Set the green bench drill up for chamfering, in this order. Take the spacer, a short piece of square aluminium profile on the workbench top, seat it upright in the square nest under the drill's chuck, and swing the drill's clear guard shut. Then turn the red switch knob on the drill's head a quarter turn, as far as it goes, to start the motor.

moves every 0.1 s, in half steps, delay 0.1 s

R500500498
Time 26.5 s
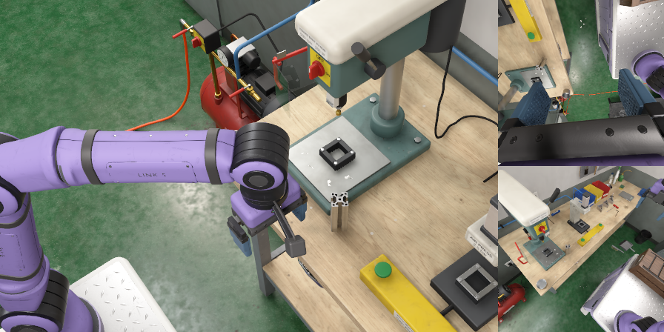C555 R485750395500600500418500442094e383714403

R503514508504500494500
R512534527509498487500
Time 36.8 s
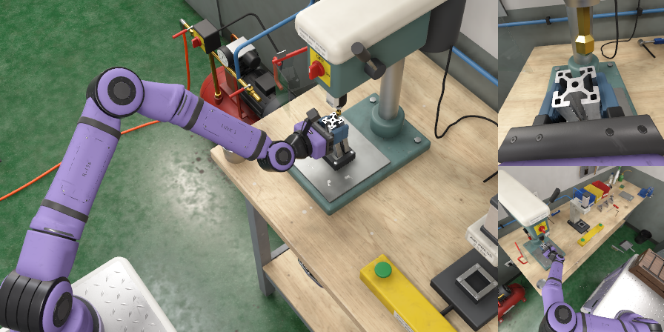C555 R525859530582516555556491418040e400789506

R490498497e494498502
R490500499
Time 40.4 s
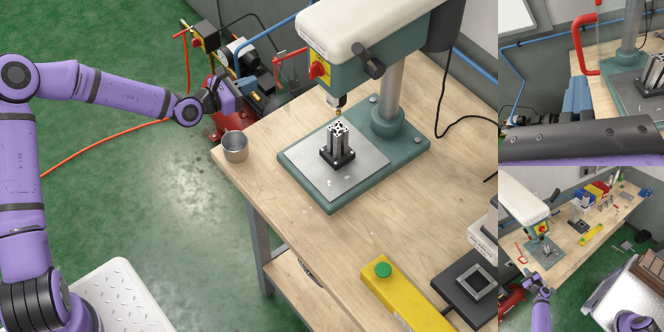C555 R473840555587512548548501412000e346776507

R544484559e524548524
R561490542e553532520
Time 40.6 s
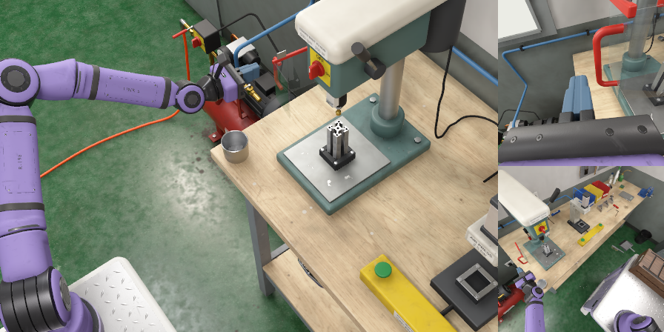C555 R477838563587511547548500412000e343783510

R558494530e553522514
R541496519e539514509
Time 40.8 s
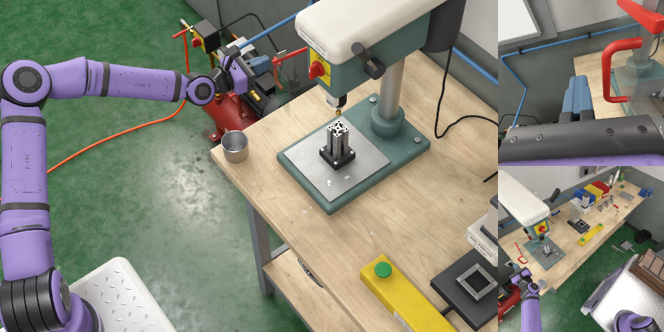C555 R484837567587511547547501412000e349787512

R522498505e522508504
Re508502501
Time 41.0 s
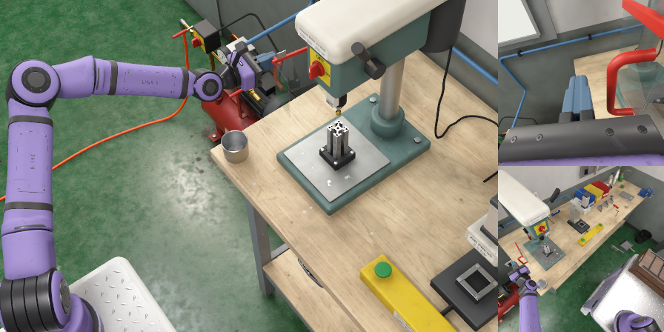C555 R487837569587511547547501412000e353789513

R500496496
hold
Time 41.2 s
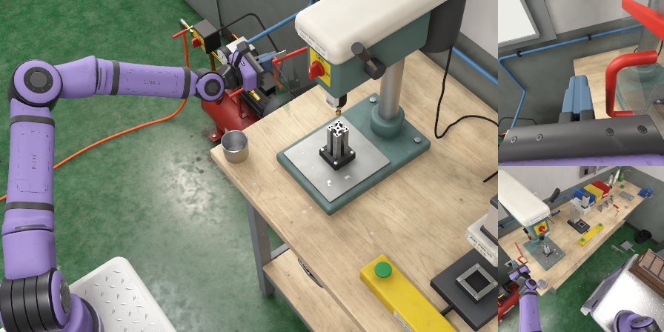C555 R488838569588511547547501412000e354789513

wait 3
R496496498
hold
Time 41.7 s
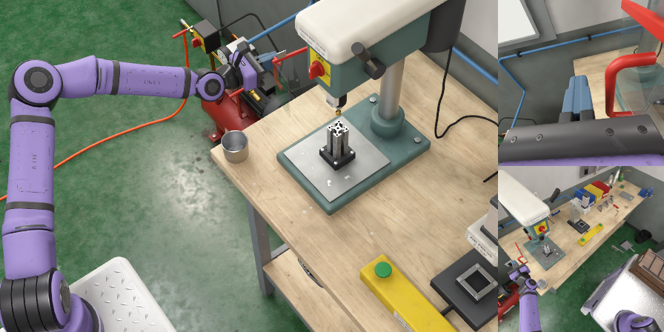C555 R488837569588511547547501412000e354789513

hold
hold
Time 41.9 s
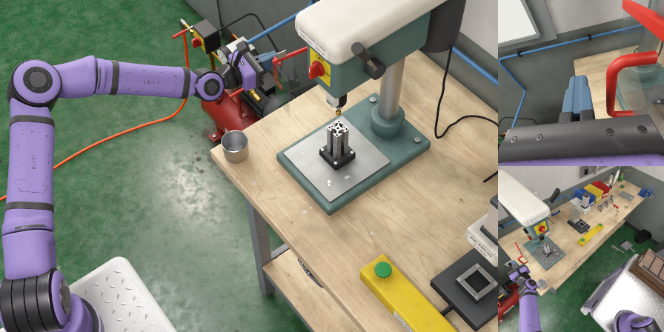C555 R488837569587511547548501412000e354789513

R500496476
R497496454500498500500
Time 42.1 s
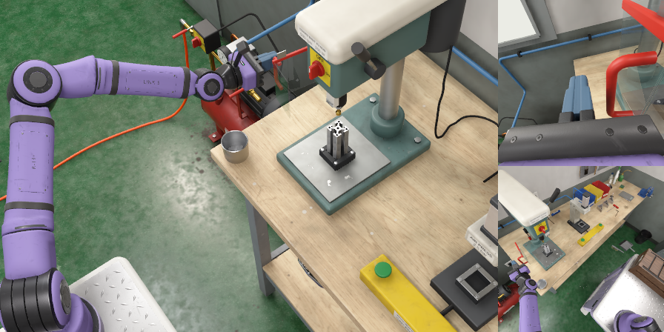C555 R488837569587511547548500412000e354789513

R490496439500494500500e507450480
R487496433500492500500e510444477
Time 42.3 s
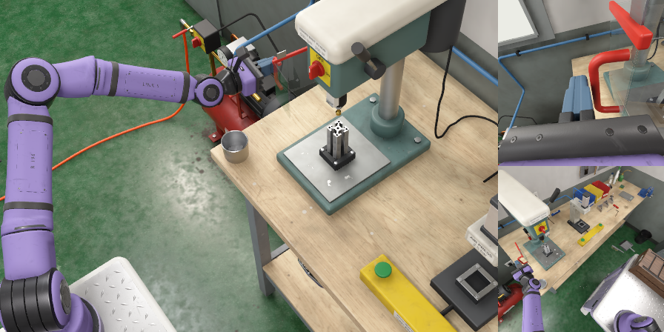C555 R487837563587511548549500413000e354785512

R492498419500492500500e516446475
R502498410500492498500e526448476
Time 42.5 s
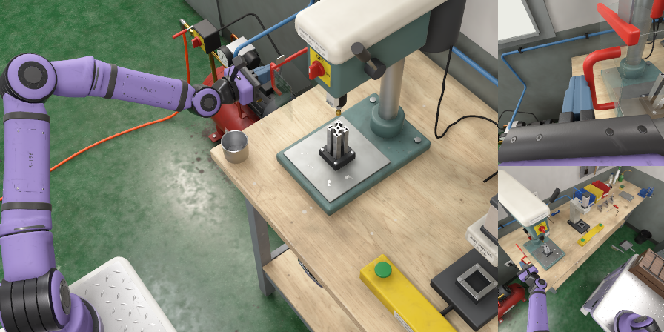C555 R484837556585511552552500415000e354779509

R517498403500492500500
R523498405500490500500
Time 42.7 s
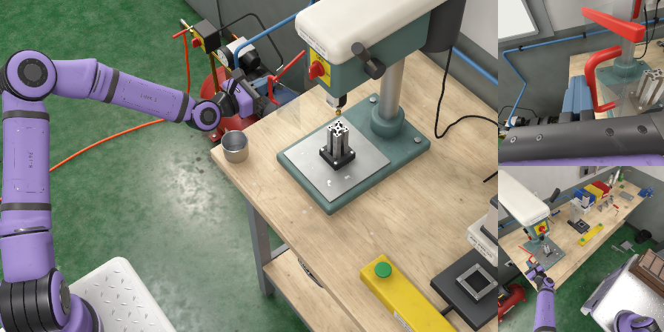C555 R484837546583510555555500417000e356773507

R530498410498488500500
R542500415498488500500
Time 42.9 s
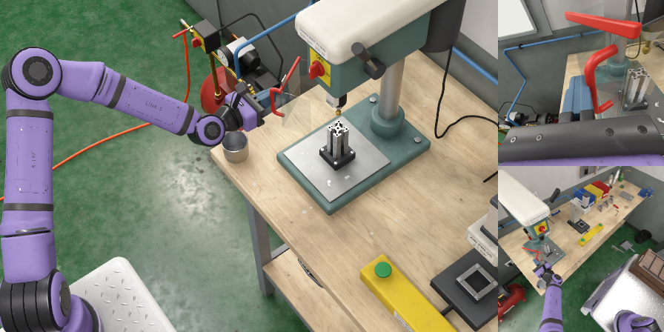C555 R485837537581510558558500419000e361768504

R554498421500488500500e579486485
R561498428500488500500e587492484
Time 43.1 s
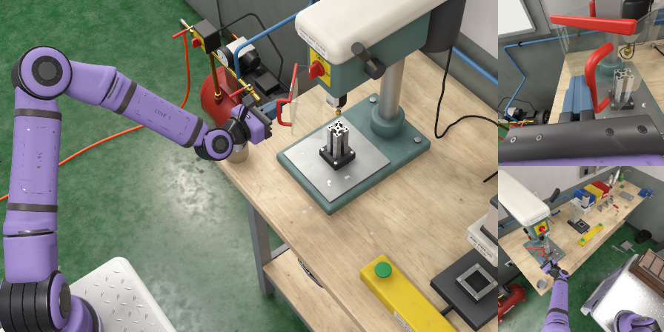C555 R489837528578511562562500422000e367766502

R564498440500490500500e585500486
R564498450498490500500
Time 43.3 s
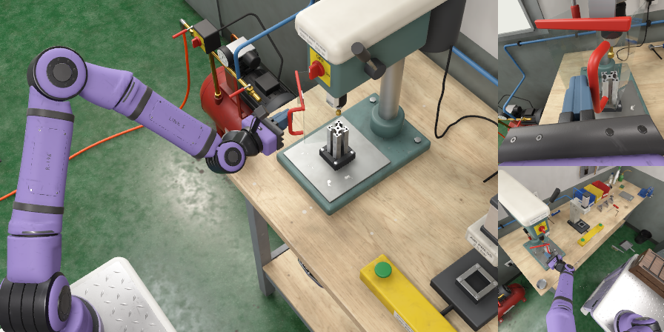C555 R495837521575510565565500424000e376765500

R555498460498492500500
R546498471500492500500
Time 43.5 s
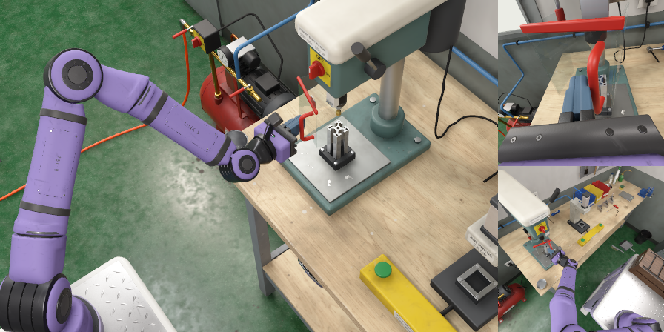C555 R502837516573511568568500427000e384765499

R537498481500494500500
R531496484500496500500
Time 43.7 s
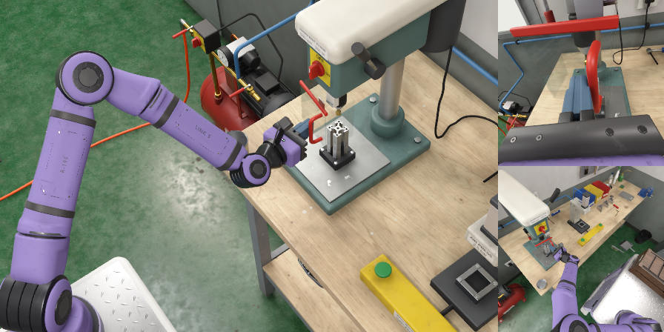C555 R507837514571511570570500429000e390767498

R517498489
hold
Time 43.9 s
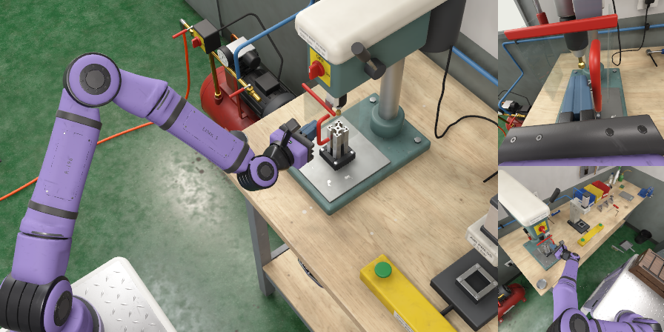C555 R510837513570511570571500429000e394767498

hold
hold
R481486491
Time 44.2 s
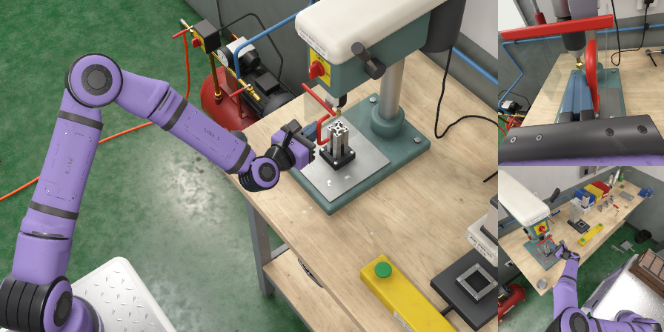C555 R510837512570511570571500429000e395768498

R461470485500500500520
R455446485502504498500
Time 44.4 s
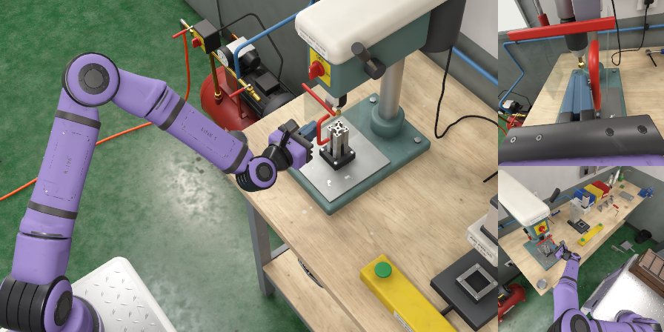C555 R507836512570511570571500429000e393767497

R459426491504508496533e444438470
R472410496504510494500
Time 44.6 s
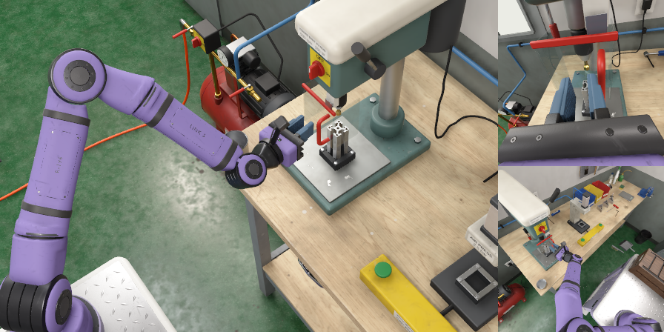C555 R502830511572510569569500428030e388762495

R488402499506512494500
R496400502506514494500
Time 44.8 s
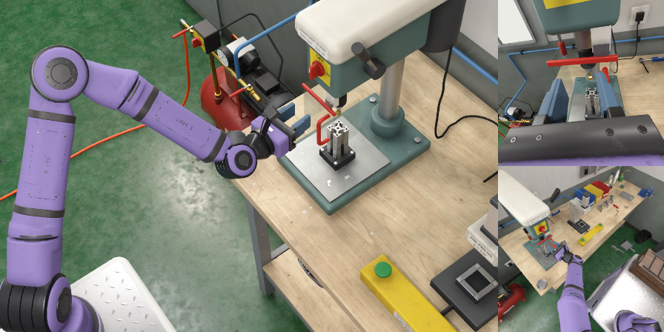C555 R500819511575507566567500425041e382754492

R498400500506514494500
R502404498504512494500e462458465
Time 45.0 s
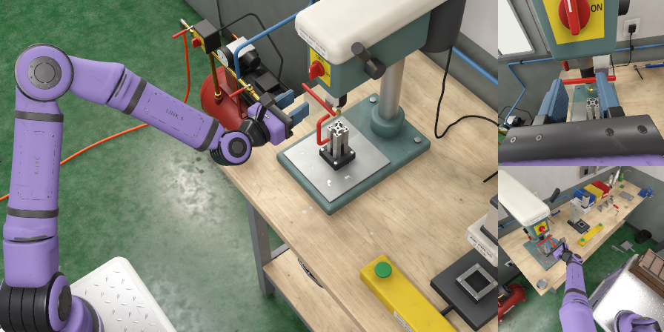C555 R500809511578504562563500422041e376749488

R510414501504510494500e476466468
R523438512e497486486
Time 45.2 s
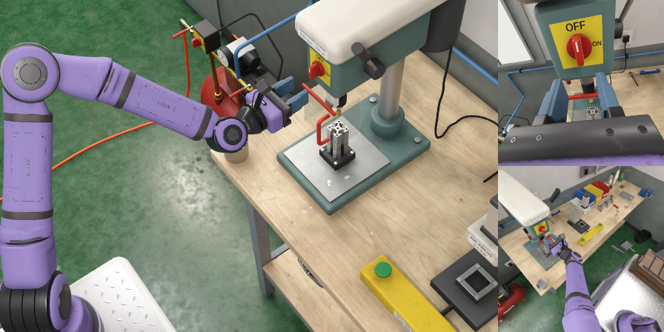C555 R501799511581502559559500419041e372745484

R535464522502502498496e514504503
R537486523
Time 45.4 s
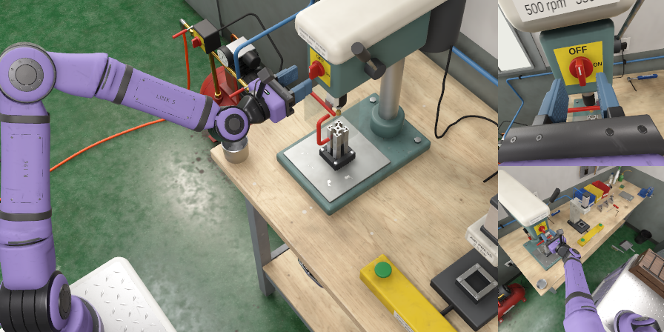C555 R504794514581500558558500419041e371742482

R529494520
R515496509
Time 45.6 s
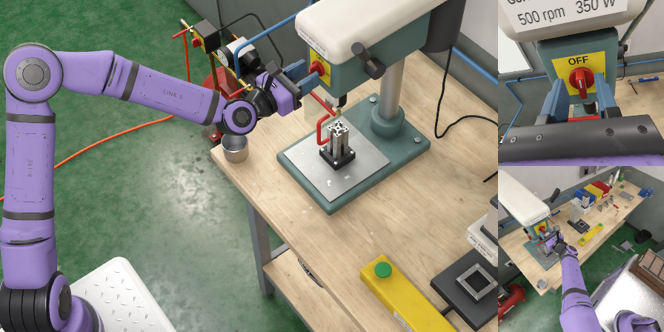C555 R508793516582500558558500418037e374744483

hold
hold
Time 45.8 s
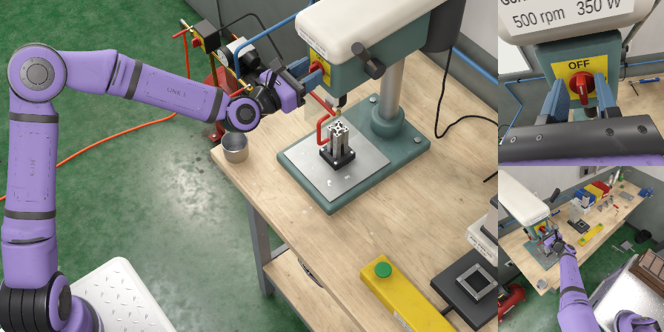C555 R509793518582500558558500418037e375745484

R498498496500500500464
R500498496
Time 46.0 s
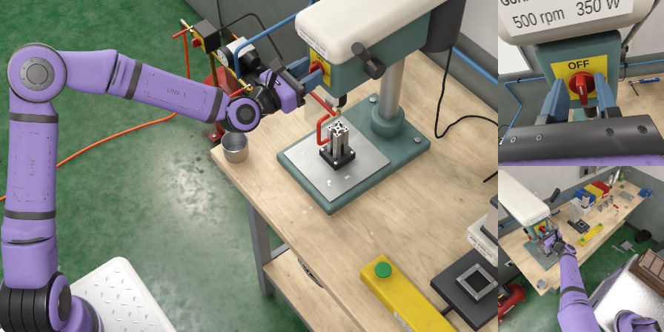C555 R509793517582500558558500418037e375745484

hold
hold
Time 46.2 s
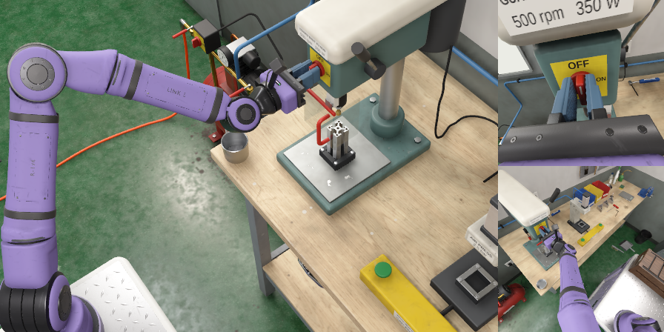C555 R509793517582500558558500418010e375745484

hold
hold
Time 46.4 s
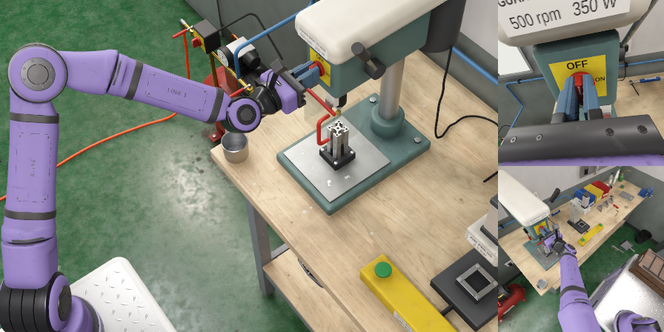C555 R509793517582500558558501418010e375745484

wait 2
R498498498519500513500
R500500496544500531500
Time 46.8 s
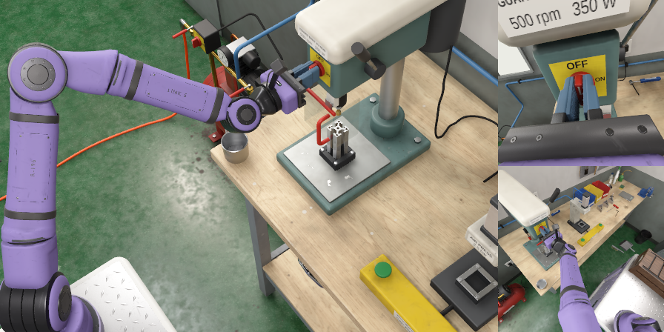C555 R509793517582500558558501418010e375745484

R500500494567500549500
R502502494580500560500
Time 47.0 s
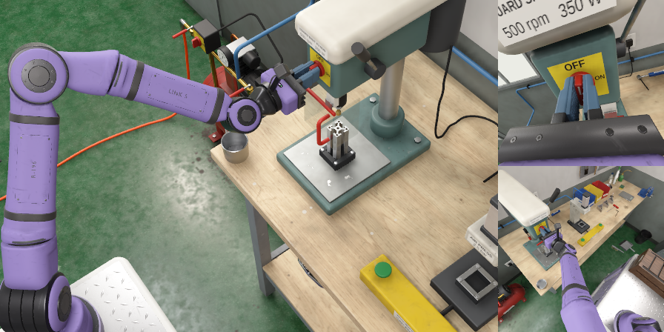C555 R509793517582500558557520420010e377742480

R503504492586500564500
R503506492586498564500
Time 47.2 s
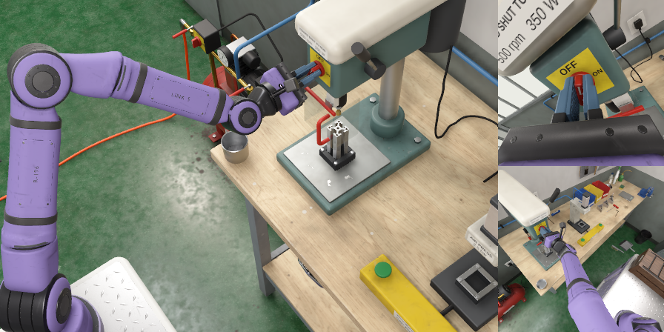C555 R509793517582500557549554431010e381737474

R503508492582498560500
R502508494574498555500
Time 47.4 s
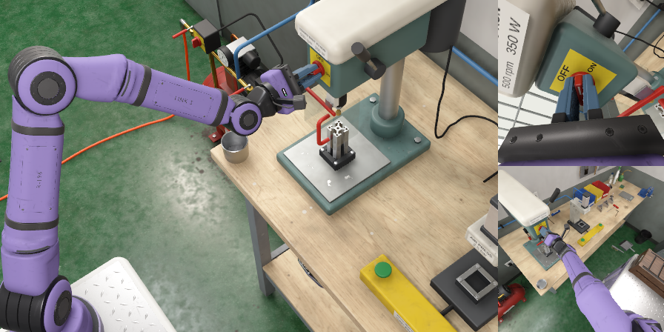C555 R509793517582500557533582454010e385733467

R502508494565498547500
R502508494550498535500
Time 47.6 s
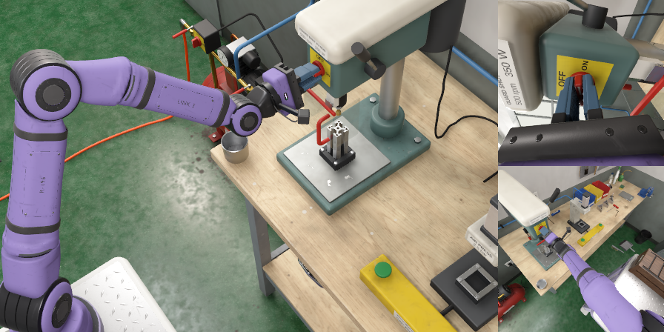C555 R509793517582500557515597479010e388731462

R502508494527498520500
hold
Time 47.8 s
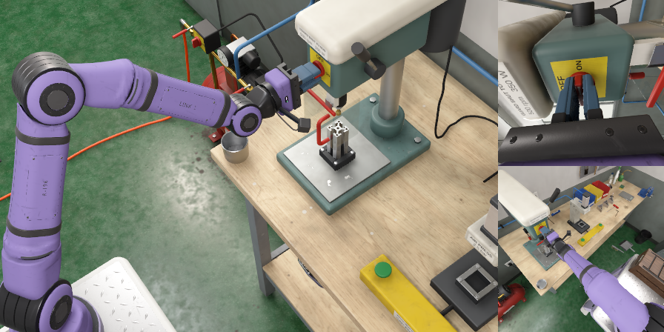C555 R509793517582500557501600499010e390730459

hold
hold
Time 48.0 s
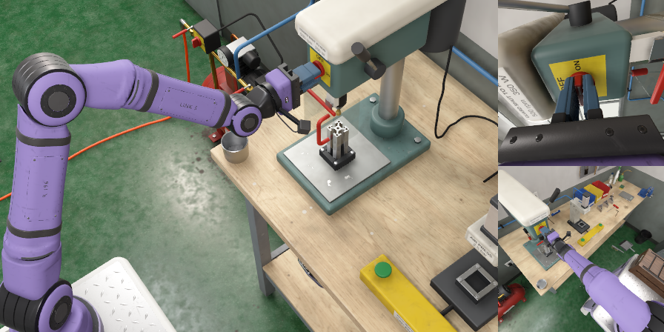C555 R509793517582500557499600501010e390730459

R502508494504498504530
hold
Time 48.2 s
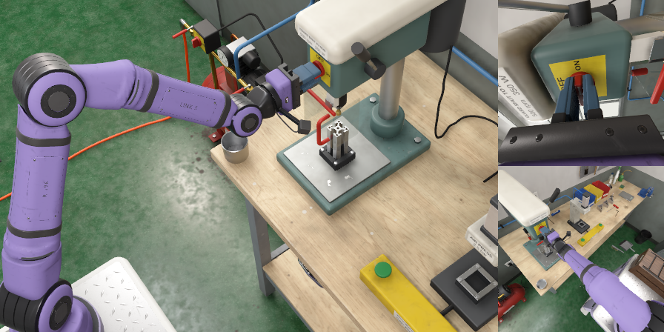C555 R509793517582500557499600501010e391730459

hold
R500496496502500500500
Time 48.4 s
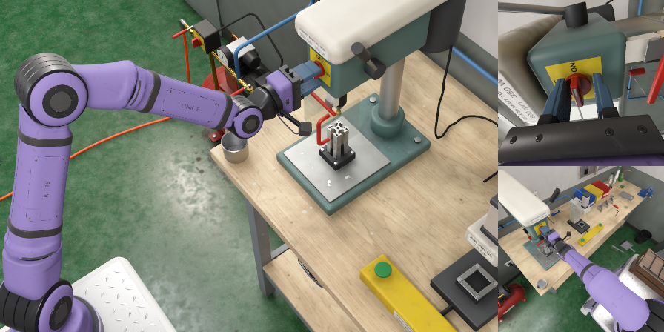C555 R509794517582501558498600502041e391730459

R498496494
R485496487
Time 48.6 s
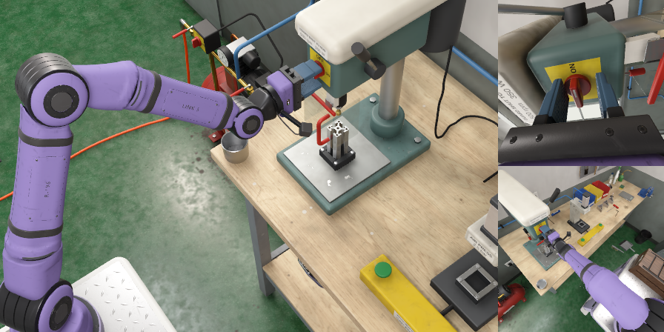C555 R509794517582501558498600503040e391730459

R470496474500500500520e486482475
R453498461e479474462
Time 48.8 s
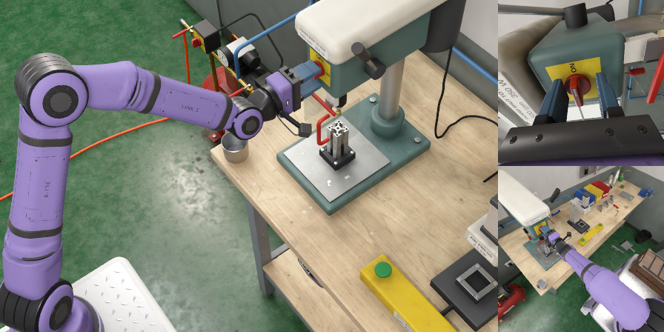C555 R508794516582500558498600503040e391729458

R441498452502500500532
R433498451
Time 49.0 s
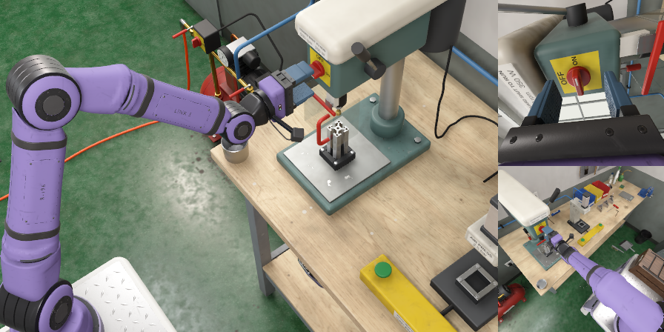C555 R503794513582500558498600503060e388727454

R437498454500500500514
R451498461
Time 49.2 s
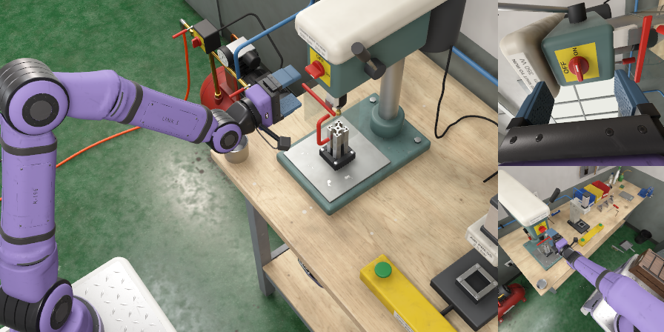C555 R496794508582500558498600503084e384723449

R466498472
R483498485
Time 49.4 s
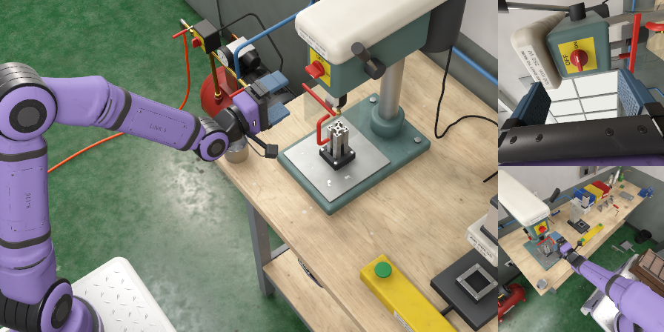C555 R490794503582500558498600503094e381721444

R492498493
hold
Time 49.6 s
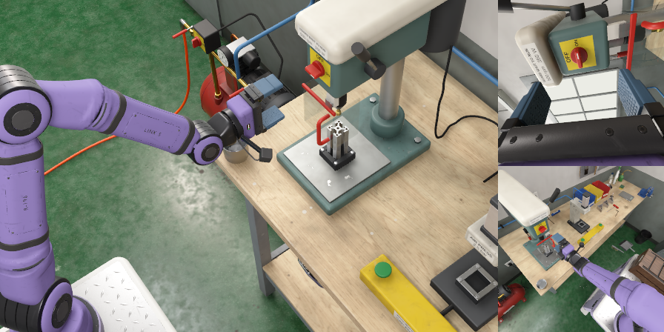C555 R488794502582500558498600503094e380720442

hold
hold
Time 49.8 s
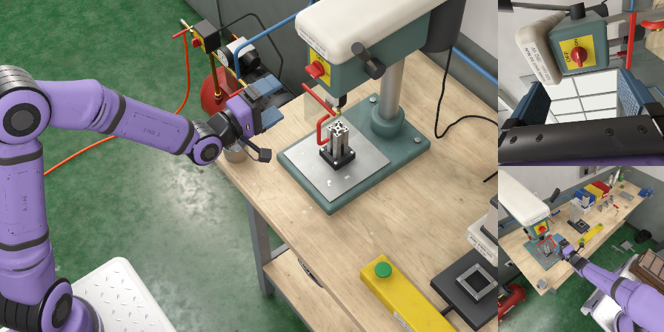C555 R488794502582500558498600503094e380720442

hold
hold
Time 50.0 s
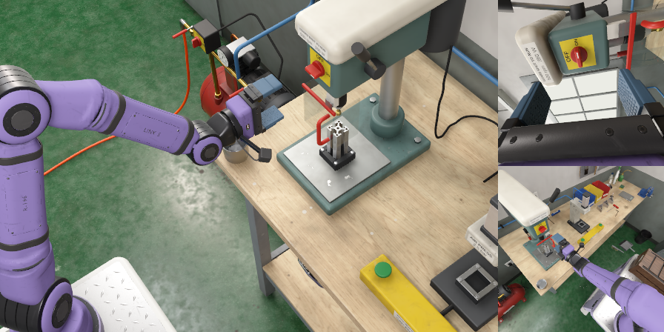C555 R488794502582500558498600503094e380720442

R502498496
hold
